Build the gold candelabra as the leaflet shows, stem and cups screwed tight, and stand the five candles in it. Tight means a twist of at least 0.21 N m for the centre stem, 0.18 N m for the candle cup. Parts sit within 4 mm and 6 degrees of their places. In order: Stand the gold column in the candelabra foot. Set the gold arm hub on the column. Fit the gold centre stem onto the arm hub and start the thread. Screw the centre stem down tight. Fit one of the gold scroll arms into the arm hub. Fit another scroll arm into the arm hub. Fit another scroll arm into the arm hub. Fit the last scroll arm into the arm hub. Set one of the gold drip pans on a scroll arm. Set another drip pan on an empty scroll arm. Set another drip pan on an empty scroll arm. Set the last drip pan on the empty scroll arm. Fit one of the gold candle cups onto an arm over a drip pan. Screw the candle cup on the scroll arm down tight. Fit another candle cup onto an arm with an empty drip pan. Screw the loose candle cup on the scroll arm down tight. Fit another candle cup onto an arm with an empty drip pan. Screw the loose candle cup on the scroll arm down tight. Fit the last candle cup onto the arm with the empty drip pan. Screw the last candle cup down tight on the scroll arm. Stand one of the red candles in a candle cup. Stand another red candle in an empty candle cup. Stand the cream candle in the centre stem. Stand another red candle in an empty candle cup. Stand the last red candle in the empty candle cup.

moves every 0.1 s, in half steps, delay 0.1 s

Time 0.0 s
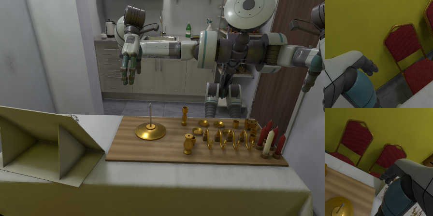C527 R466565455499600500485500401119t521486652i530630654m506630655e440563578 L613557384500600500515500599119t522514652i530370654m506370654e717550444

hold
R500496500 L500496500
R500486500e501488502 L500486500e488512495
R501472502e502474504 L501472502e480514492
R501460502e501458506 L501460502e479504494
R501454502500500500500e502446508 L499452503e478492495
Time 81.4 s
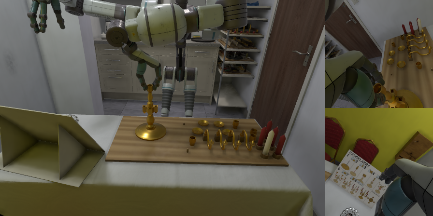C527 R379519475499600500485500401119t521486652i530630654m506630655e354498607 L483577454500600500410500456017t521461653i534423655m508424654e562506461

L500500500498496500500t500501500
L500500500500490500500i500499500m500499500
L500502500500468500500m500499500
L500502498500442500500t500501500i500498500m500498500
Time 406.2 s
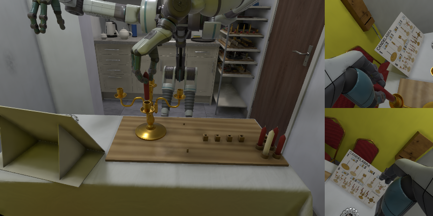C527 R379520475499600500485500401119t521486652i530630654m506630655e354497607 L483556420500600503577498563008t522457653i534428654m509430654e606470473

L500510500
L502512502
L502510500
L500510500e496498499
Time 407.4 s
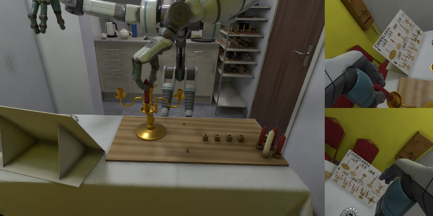C527 R379520475499600500485500401119t521486652i530630654m506630655e354497607 L483563420500600502577499564008t522457653i535428654m509430654e606472471

hold
L500502500
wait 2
Lt501485495i498509497m499507496
Lt500497499i500501499m500501499
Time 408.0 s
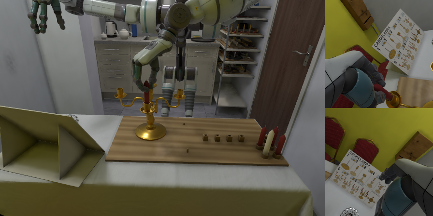C527 R379520475499600500485500401119t521486652i530630654m506630655e354497607 L483564420500600502577499564008t522458653i535428654m509429654e606472471

Lt500501500i500499500m500499500
hold
Lt500501500i500499500m500499500
hold
Lt500504500i500496500m500496500
L500498500t500508500i500491500m500489500
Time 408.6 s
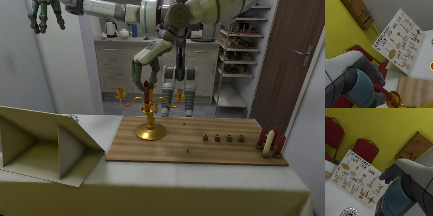C527 R379520475499600500485500401119t521486652i530630654m506630655e354497607 L483564420500600502577499564017t522462653i535424654m509425654e606472471

L500484500t500510500i499489500m500486500
L500462500t499506500i499493500m500491500e505482509
L500434500m500497500e506468515
L506418499e512466518
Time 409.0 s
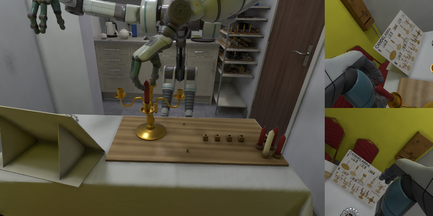C527 R379520474499600500485500401119t521486652i530630654m506630655e354497607 L483558420500600502577499564034t521469653i534415654m509414654e606469473

L531424498500498500500m500501500e533470523
L561448497500494500500e555478528
L594474493500486500500e576484535
L617498489500478500500e587494539
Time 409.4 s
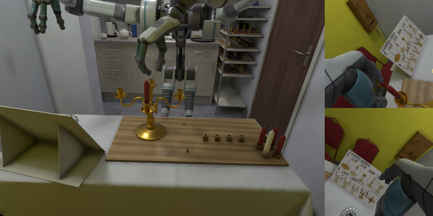C527 R379520475500600500485500401119t521486652i530630654m506630655e354498607 L496546419499600502573499568034t521470653i534415654m509415654e616464478

L629516490500468498500e598520534
L628526492500462498500e598532534
L624532492500458498500e592538534
L624538492500458498500e588550533
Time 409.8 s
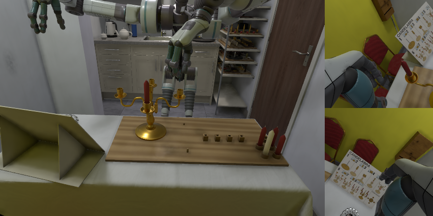C527 R379520475500600500485500401119t521486652i530630654m506630655e354498607 L522551417499600501553499585034t521470653i534415654m509415654e636469486

L622538492500456498500e580542536
L625544490500456498500e571534539
L623542490498456498500e565538538
L622544491500456498500e568558536
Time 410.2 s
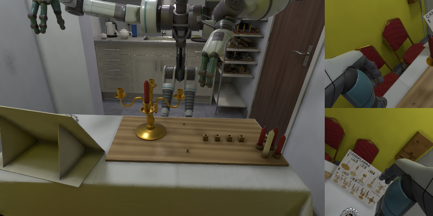C527 R379520475500600500485500401119t521486652i530630654m506630655e354498607 L543558416499600501528499596034t521470653i534415654m509415654e651478494

L622546492500454498500e562558535
L623548490500454498500e555542538
L621550491499456496500e547532537
L620554493501456496500e542534534
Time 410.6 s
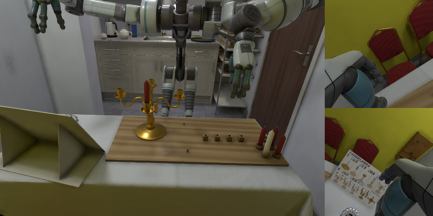C527 R379520475499600500485500401119t521486652i530630654m506630655e354498607 L568568414499600501498499600034t521470653i534415654m509415654e663488501

L618554493500456498500e536536531
L619558491500456498500e538550532
L617560491498456498500e534552529
L615564490498456498500
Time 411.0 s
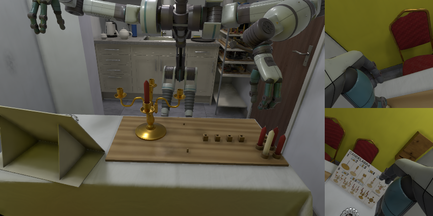C527 R379520475500600500485500401119t521486652i530630654m506630655e354498607 L592579413499600501468499595034t521470653i534415654m509415654e671497508

L611568490498462498500
L602578493500470498500
L584580494500478498500
L561576495500486498500
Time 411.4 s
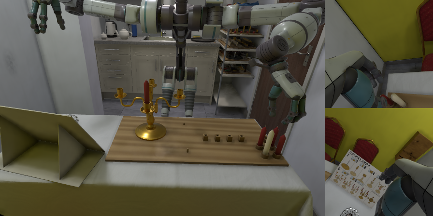C527 R379520475499600500485500401119t521486652i530630654m506630655e354498607 L612593411499600500447499585034t521470653i534415654m509415654e676505513

L537562497e504532503
L516546500
L504524501
L500510500498500500500
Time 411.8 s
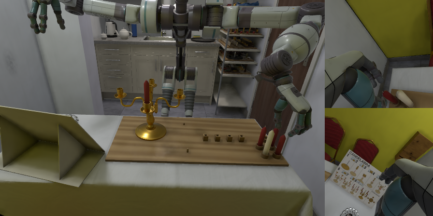C527 R379520475499600500485500401119t521486652i530630654m506630655e354497607 L617603411500600501445499584034t521470653i534415654m509415654e676509513

hold
hold
hold
L500516500t500497500i500503500m500503500
L500532500t500496500i500505500m500505500
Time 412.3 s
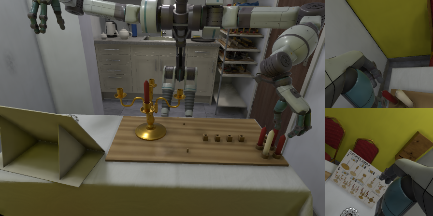C527 R379520475499600500485500401119t521486652i530630654m506630655e354497607 L617603411500600500445500583034t521469653i534415654m509415654e676510513

L500548500
L500550498t500497500i500505500m500505500
L500542500t500497500i500505500m500505500e494508489
L500526500500500500500i500505500m500505500e492504489
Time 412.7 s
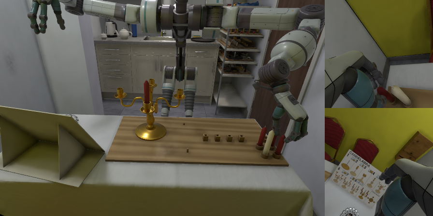C527 R379520475499600500485500401119t521486652i530630654m506630654e354497607 L617613410500600500445500583022t521465653i534422655m509422654e675513511

L500512500t500497500i500505500m500505500e495500493
L500502500t500497500i500505500m500505500
Lt500496500i500505500m500505500
Lt500496500i500505500m500505500
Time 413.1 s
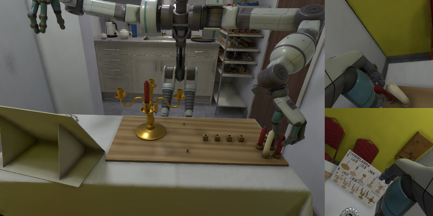C527 R379520475499600500485500401119t521486652i530630654m506630655e354497607 L617615411500600500445500583014t522462653i534427655m509428654e674512510

Lt500499500i499501500m500501500
Lt501490497i498505498m499504498
Lt502479493i498509496m499508495
Lt503473490i498513494m499512493
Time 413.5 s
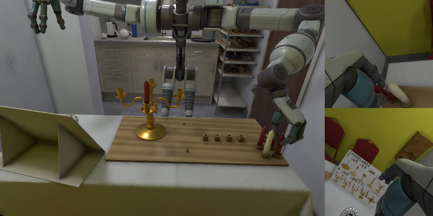C527 R379520475499600500485500401119t521486652i530630654m506630655e354497607 L617615411500600500445500583011t522460653i533429655m509430654e674512510

Lm499511494
Lt502474491i497514495m499512495
Lt502475491
L500490500i497515495
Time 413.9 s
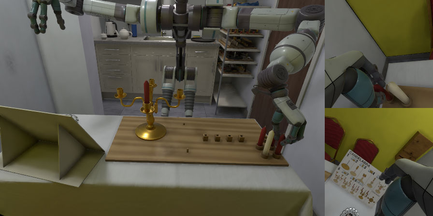C527 R379520475499600500485500401119t521486652i530630654m506630655e354497607 L617615411500600500445500583008t522458652i534429655m508431654e674512510

L498472500
L498444502
L495414503
L491390509500502500500e516468527
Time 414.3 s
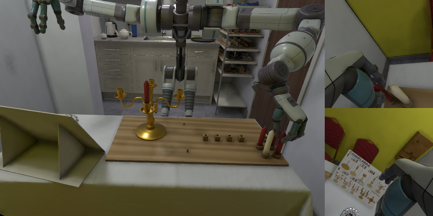C527 R379520474499600500485500401119t521486652i530630654m506630655e354497607 L617608411500600500445500584007t522458652i535429655m508432654e676510513

L481378519502506500500e514464526
L469378530502508498500e514468526
L456384542502510498500e515474522
L440396554500514498500i495516494m500510495e506476517
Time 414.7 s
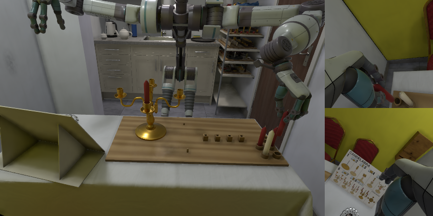C527 R379520475499600500485500401119t521486652i530630654m506630655e354497607 L612584415500600500448500586007t522458652i535429655m508432654e679504519

L426406562502518500500e504476513
L416418567502518500500e498474502
L405430567502518500500e490470488
L397444568502520498500e481470475
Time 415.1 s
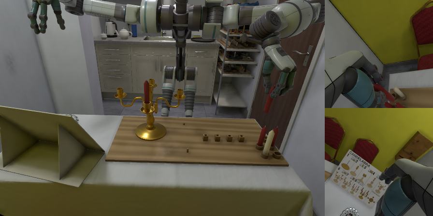C527 R379520475499600500485500401119t521486652i530630654m506630655e354497607 L598566428501600499459501591007t522458652i534428655m509432654e679499520

L391454567504520499500e473466464
L386462564504520501500e462460454
L382468562502520500500e451458444
L379472557502520500500e442456437
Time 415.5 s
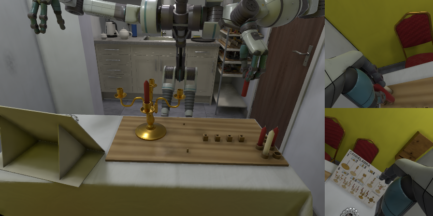C527 R379520475499600500485500401119t521486652i530630654m506630655e354497607 L576557441501600500471501596007t522458652i534428655m509432654e672492511

L377478555502520498500e431454429
L373480550502520500500e418454425
L372484546502520500500e412456425
L371488540504520501500t501476491i497517493m499509495e402458425
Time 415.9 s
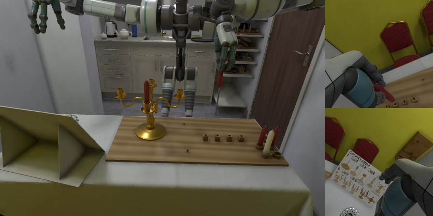C527 R379520475499600500485500401119t521486652i530630654m506630655e354497607 L548552453502600500486501599007t522458652i534428655m509432654e657483497

L370490536502520500500e394462426
L368492531502520500500e387464431
L367494527502520500500e384466437
L368498521502518500500e381476440
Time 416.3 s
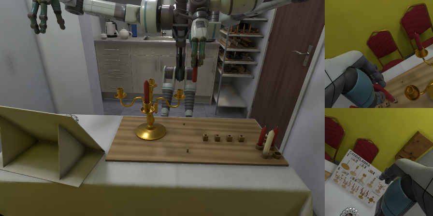C527 R379520475499600500485500401119t521486652i530630654m506630655e354497607 L525550459503600501498500600007t521458652i535429655m508432654e634475482

L366494515500520502500e380482448
L367498511502520502500e381490454
L366502507502520500500e378492460
L365502501500518500500e380498464
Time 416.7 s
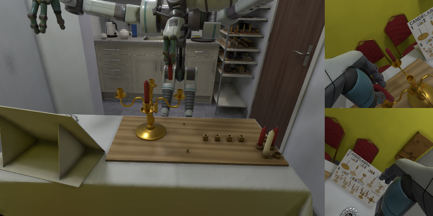C527 R379520475499600500485500401119t521486652i530630654m506630655e354497607 L495550462504600502514498599007t521458652i535429655m508432654e609472473

L365502495500518502500e381502473
L366504489500514502500e386506477
L369506483500512502500e385514481
L376510478500510502500e391518486
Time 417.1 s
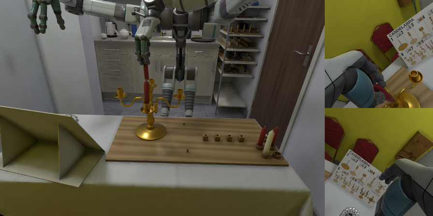C527 R379520475499600500485500401119t521486652i530630654m506630655e354497607 L472550461505600502523497597007t521458652i535429655m508432654e584473468

L388514476e402518492
L412516477e424518495
L444518482498502502500i495517493e450518497
L472514486e476510499
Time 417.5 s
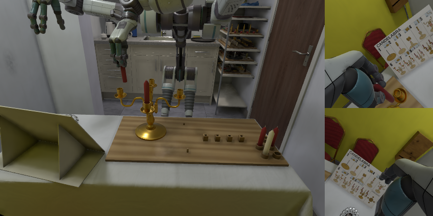C527 R378520475499600500485500401119t521486652i530630654m506630654e354497607 L450553457505600502527497596007t521458652i535429655m508432654e567476467

Le494510497
hold
hold
L500502500500500502500
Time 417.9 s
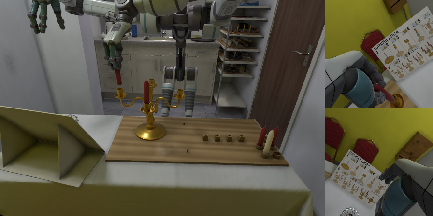C527 R379520475499600500485500401119t521486652i530630654m506630655e354497607 L449554456504600501527498596007t521458652i534429655m508432654e566477466

hold
L500504498498500502500
L500508498496500501500
L502512498496500501500
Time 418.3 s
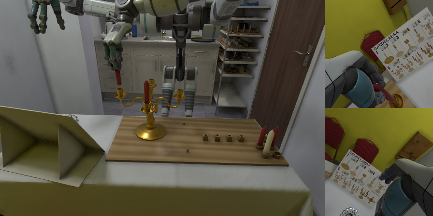C527 R379520475499600500485500401119t521486652i530630654m506630655e354497607 L448555455503600500527499596007t521458652i534429655m508432654e567478466

L500512500496500501500
L500510500
L500510500498500502500
L500512500
